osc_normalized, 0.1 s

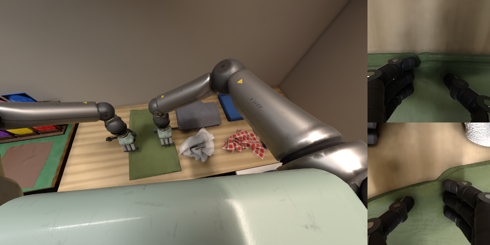R 447 71 781, -1 -1 -100, -100 -8 1, 40, tips 0 -30 145, 23 28 147, 0 28 147, -23 28 146. L 428 277 781, 0 0 -100, 100 7 0, 41, tips 0 31 145, 23 -26 147, 0 -28 147, -23 -29 146. Base. Head -5 58. Camera 122 -4 1483, 52 -5 -85, -9 -100 0

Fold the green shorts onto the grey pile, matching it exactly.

[-0.001, -0.001, -0.002, 0.000, 0.000, 0.000, 0.51, 0.000, 0.007, 0.000, 0.000, -0.007, 0.000, 0.000, -0.007, 0.000, 0.000, -0.007, 0.000, 0.000, 0.000, 0.000, 0.000, 0.000, 0.000, 0.51, 0.000, -0.006, 0.000, 0.000, 0.009, 0.000, 0.000, 0.007, 0.000, 0.000, 0.006, 0.000, 0.000, 0.000, 0.000, 0.000, 0.000]
